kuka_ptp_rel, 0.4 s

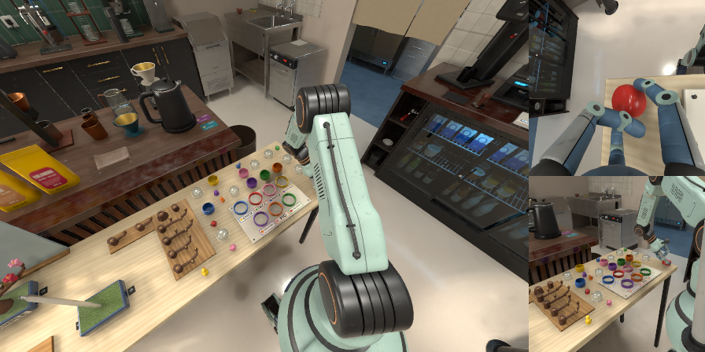R joints 27 52 93 -40 60 -56, 316 -345 53, -56 -38 -73, 32 72 -62, 52, tips 0 28 102, 32 18 152, -32 19 152. Torso joints 289. Base. Camera 35 169 754, 52 -34 -78, -54 -84 0

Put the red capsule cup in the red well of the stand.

PTP_REL {A1 -4.14, A2 0.72, A3 4.21, A4 -11.73, A5 0.73, A6 14.44}
GRIP(37.2)
